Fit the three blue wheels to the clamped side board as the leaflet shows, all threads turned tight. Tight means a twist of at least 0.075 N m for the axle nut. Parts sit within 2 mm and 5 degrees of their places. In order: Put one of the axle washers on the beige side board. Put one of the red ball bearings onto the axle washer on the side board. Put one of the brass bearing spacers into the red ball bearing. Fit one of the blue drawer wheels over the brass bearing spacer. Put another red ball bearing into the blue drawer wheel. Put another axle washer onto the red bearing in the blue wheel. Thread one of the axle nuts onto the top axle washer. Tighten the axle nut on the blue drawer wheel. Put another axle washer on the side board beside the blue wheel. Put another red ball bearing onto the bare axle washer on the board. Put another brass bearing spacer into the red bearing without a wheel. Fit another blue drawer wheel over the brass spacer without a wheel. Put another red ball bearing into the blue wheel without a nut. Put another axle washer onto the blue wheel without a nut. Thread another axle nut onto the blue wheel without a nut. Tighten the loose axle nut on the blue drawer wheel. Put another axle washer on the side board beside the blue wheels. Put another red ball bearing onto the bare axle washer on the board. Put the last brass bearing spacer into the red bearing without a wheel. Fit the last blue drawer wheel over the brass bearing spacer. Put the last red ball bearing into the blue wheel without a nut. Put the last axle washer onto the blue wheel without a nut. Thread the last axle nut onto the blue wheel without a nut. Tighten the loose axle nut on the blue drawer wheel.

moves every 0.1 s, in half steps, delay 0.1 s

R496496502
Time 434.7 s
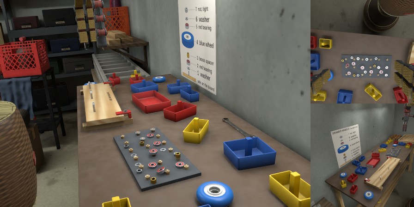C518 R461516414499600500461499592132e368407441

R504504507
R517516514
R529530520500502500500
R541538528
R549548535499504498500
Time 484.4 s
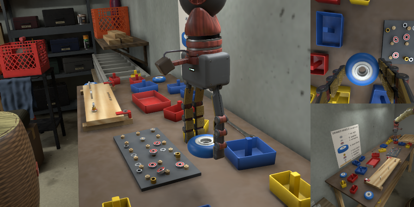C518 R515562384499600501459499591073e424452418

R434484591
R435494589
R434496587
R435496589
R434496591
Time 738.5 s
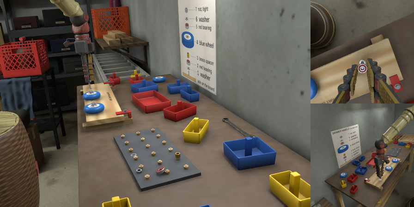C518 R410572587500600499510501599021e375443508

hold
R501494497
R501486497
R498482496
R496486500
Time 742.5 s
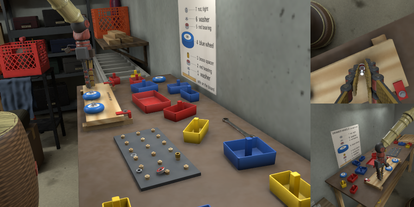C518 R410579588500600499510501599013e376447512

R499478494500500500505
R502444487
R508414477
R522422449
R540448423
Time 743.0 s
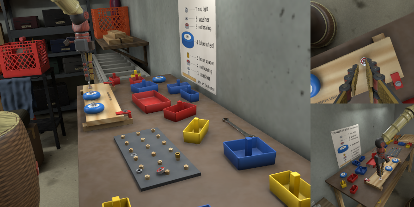C518 R411567585500600500510500599018e374441506

R550474408498502501500
R552486408
R551494406
R553494405
R552496403
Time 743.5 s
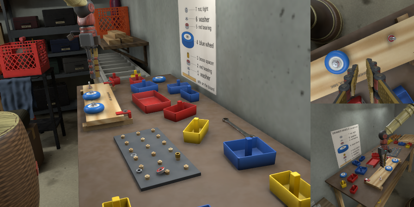C518 R424562561499600500511500599018e376433490

R552498403499502498500
R553498405
R553496405497502499500
R553498405
R553498405
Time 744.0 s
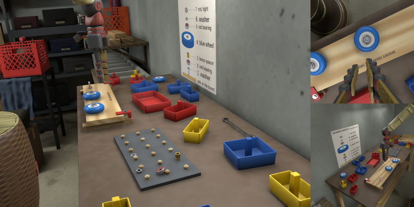C518 R438562536499600500512500599018e378430478

R553498405
R553496405499502498500
R550498404
R553498405
R553498405
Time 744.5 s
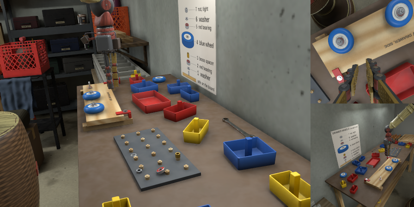C518 R451562511499600500513500599018e380428468

R554498404497502499500
R554498404
R553498405
R553496405
R553496405
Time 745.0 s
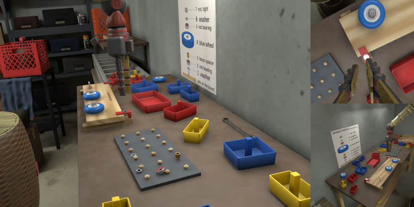C518 R465562486499600500514500599018e386428460

R553498405
R554498404499502498500
R554498404
R554498404497502499500
R553498405
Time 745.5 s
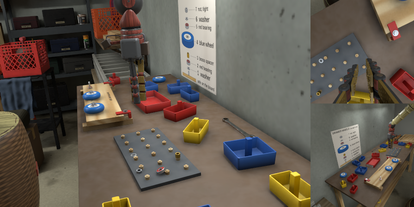C518 R479562461499600501515499599018e393431452

R554498407
R554498407
R551500406499502498500
R552504408
R550514408
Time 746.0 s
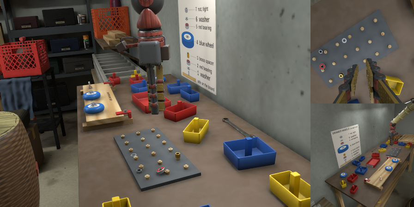C518 R493562436499600501516499599018e404435443

R547530415
R543546424
R529558450497502499500
R515564473
R502552492
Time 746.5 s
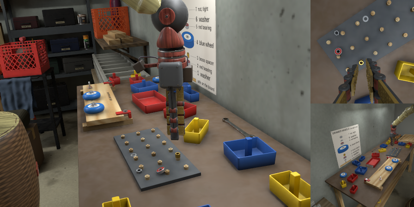C518 R503574417498600501517499598018e417446433

R498536501
R496516502
hold
hold
hold
hold
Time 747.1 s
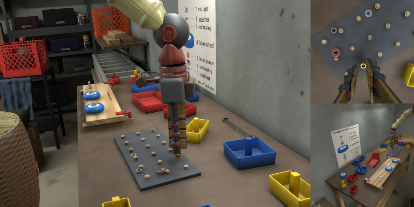C518 R504581416499600500517500598018e420450432

hold
R497496506
hold
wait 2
R498506501
R496516502
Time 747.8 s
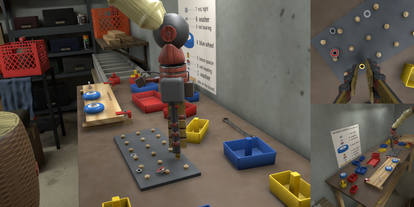C518 R504581417499600500517500599018e420450433

R496518502
R498512501
hold
hold
hold
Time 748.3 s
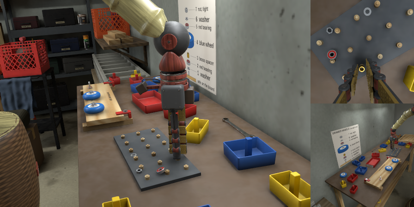C518 R504586417499600500517500598018e422452432

hold
R497496499500500500490
hold
hold
R496496502
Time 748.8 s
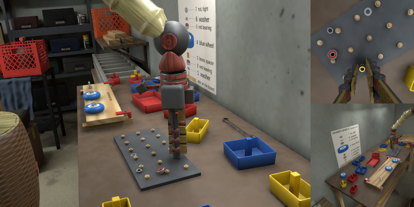C518 R503585417499600500517500598018e422452432

hold
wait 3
R498496501500500500497
hold
hold
hold
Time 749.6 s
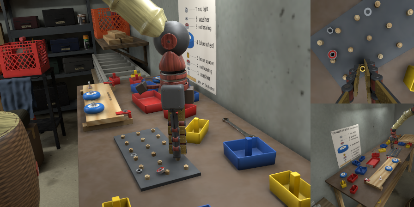C518 R503585417499600500517500598010e422452432

hold
hold
hold
R496474502
R496450502
R492424511
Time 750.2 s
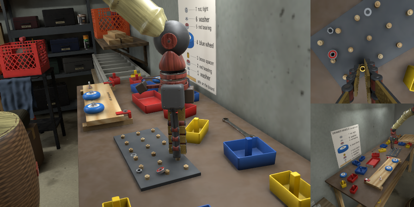C518 R503584417499600500517500598010e421451433

R483416523
R471420548500498500500
R459436571
R450458587
R445476592
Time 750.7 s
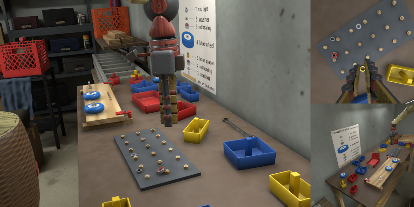C518 R498565426500600500516500599010e410440438

R445490594
R445494594501498502500
R445496594
R443498595
R443498595
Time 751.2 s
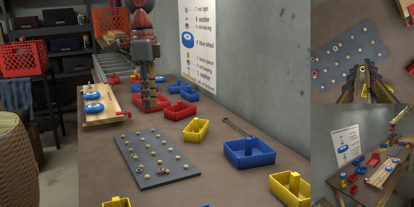C518 R485562451499600499516501599010e398433449

R443498595502498499500
R445498594
R445498594
R446498593
R445498594
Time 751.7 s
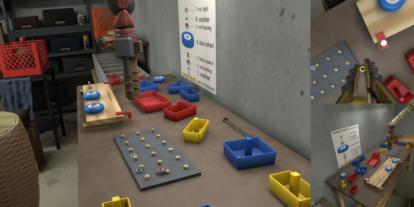C518 R470562476500600499515501599010e389429457

R445498594503498501500
R444498593
R444498593
R446498593501498502500
R446498593
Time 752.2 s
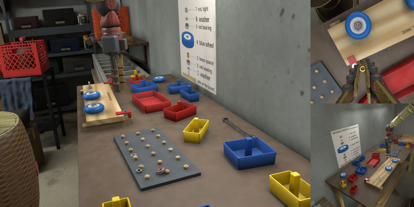C518 R456562502500600499514501599010e382428465

R446498593
R446498593
R446498593503498501500
R446498593
R446498593
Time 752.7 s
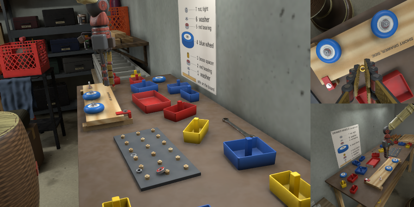C518 R442562527500600498513502599010e379429474

R446496593
R446498593
R446496593503498501500
R445498594
R446498593
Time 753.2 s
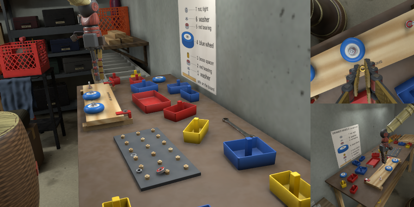C518 R429562553500600498512502599010e377431485

R446500593
R446502593503498501500
R447506591
R454516578
R463522561
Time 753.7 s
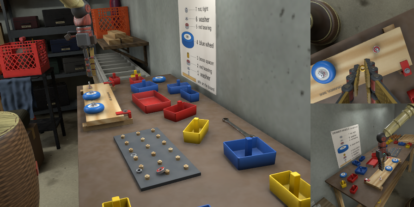C518 R415563578500600498511502599010e374437500

R477526538
R490526515
R497516499
hold
R499496498
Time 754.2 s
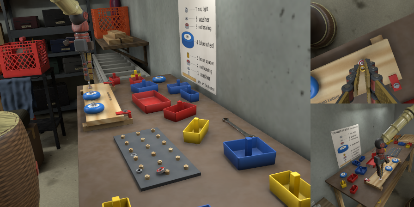C518 R409570588500600499511501599010e374442508

hold
hold
hold
R502496495
R501496493
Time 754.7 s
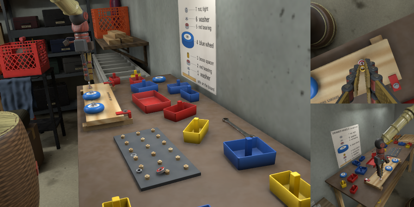C518 R409570588500600499511501599010e374442508

R501496493
hold
hold
hold
R499498498
R499500498
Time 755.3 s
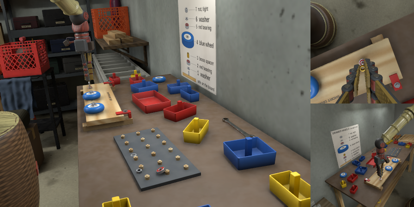C518 R410570587500600499511501599010e374442507

R498500496
R498500496
R498502496
R499504498
hold
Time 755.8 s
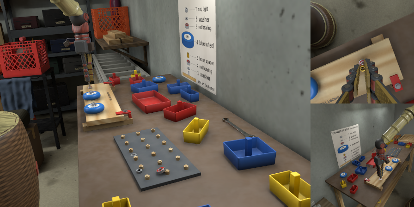C518 R410572587500600499511501599010e374442508

hold
hold
R498508496
R498522496
R498528496
R499522498
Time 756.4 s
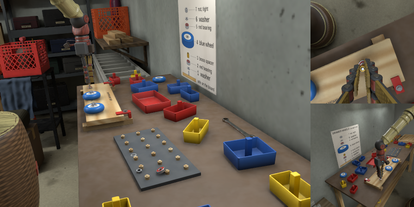C518 R410574587500600499511501599010e375444509

R499508498
hold
R498496496
hold
R498496496500500500507
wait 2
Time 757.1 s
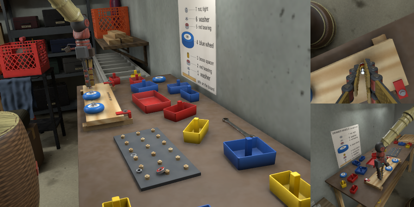C518 R410578587500600499511501599010e375445510

hold
hold
hold
hold
hold
R501476497
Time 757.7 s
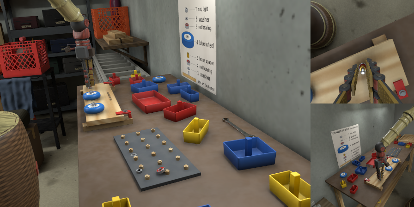C518 R410578587500600499511501599017e375445510

R501454497500498500540
R509432495500494500540
R522426490500490500540
R550432484500486500540
R575448479500486500540
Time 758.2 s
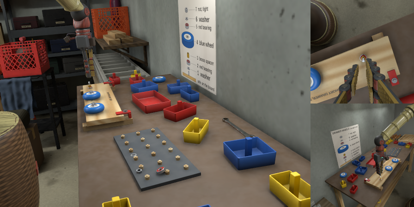C518 R413564586500600499505501600017e375440505

R591468475498486501540
R595480473500484500540
R595488473500484500540
R594492471500486500540
R595496470499486498539
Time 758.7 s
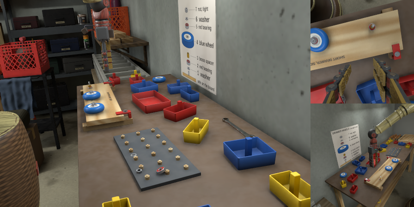C518 R438558580499600499491501600056e384440502

R596496472501486497500
R596496472501484497500
R595496470499484498500
R595496473499486498500
R590496473500486500500
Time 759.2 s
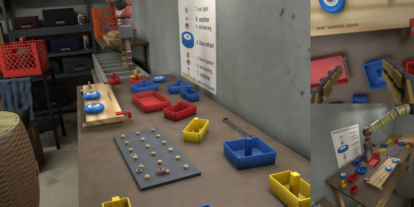C518 R464558573499600499477501597090e397446502

R581498476502488499500
R568496478501490497500
R548496483501492497500
R530496488
R515496494499498498500
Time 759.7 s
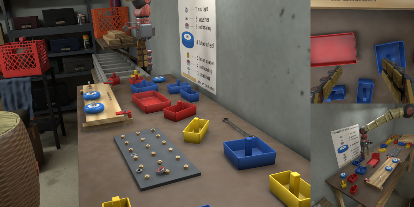C518 R482558568499600500468500595090e408452501

hold
hold
hold
hold
hold
B501503500
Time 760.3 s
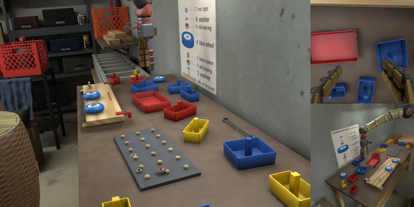C518 R483558567499600499467501595090e409453501

B504511500
B509522500
B514533500
B518542499
B521550499
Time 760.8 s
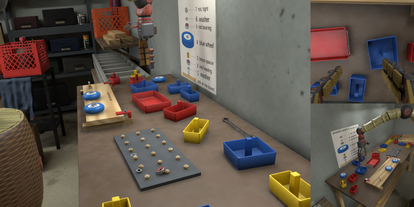C518 R484558579499600499467500595090e409454511

B523556499
B524560500
B524561500
B524559499
B523555499
